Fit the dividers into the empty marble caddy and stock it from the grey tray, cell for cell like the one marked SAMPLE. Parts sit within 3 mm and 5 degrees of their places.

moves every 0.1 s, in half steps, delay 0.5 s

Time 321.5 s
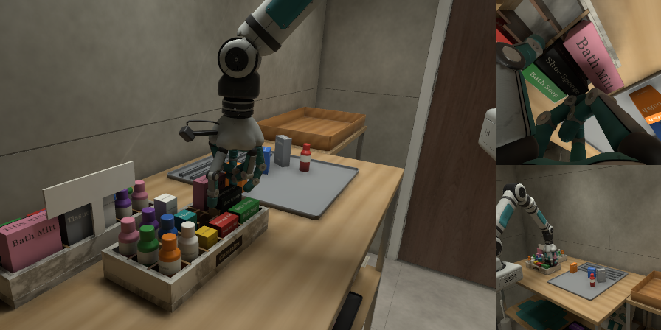C519 R497565407499600502549499587073t500424647i479507591m516523647r483523646l514504618e574434393

R528498610500432498500
R529498613500426498500
R526498608500422498500
R525496605500418498500
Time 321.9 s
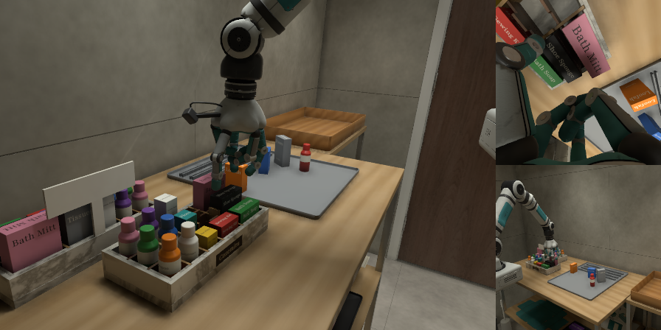C519 R499559413498600502538499593073t500424647i479507591m516523647r483523646l514504618e577432396

R527498606500418498500
R527498606500418498500
R527498606500418498500
R526498608500420500500
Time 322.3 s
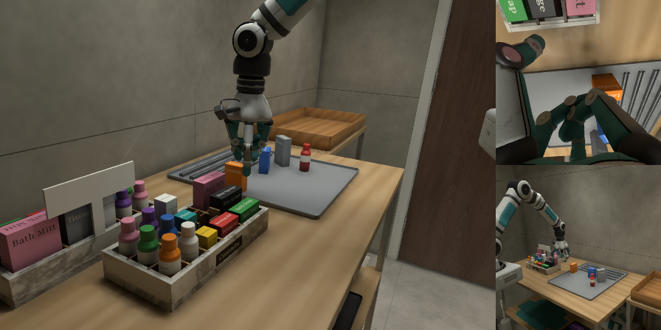C519 R504559437499600501484499599073t500424647i479507591m516523647r483523646l514504618e579433406

R526496608500424500500
R525498597500434498500
R520498582502448499500
R515498562502462500500
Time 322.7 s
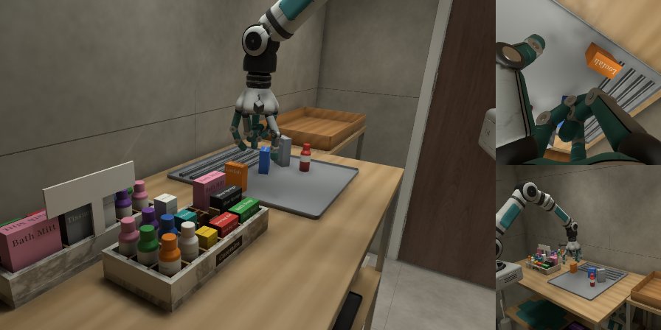C519 R510559460500600500429499571073t500424647i479507591m516523647r483523646l514504618e581436417

R511498544500474500500
R508498527500486500500
R504498509502494500500
hold
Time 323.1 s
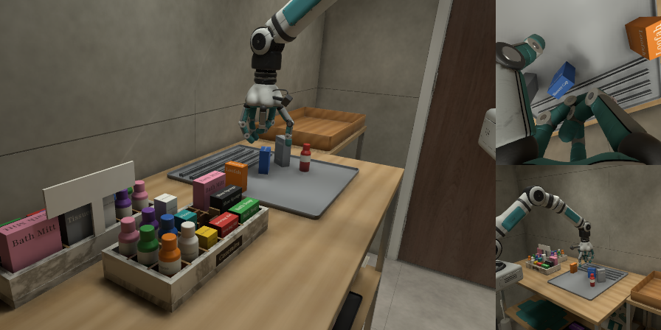C519 R514559482500600500404500529073t500424647i479507591m516523647r483523646l514504618e582442427

hold
hold
hold
hold
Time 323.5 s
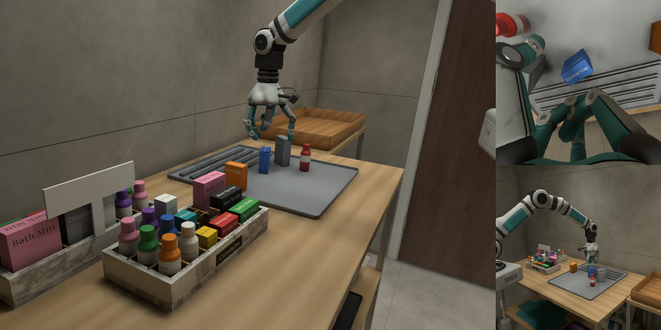C519 R516559488500600500401500516073t500424647i479507591m516523647r483523646l514504618e583445430

hold
R500498498
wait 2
Rt500503500
Rt500515501
hold
Rt500514501
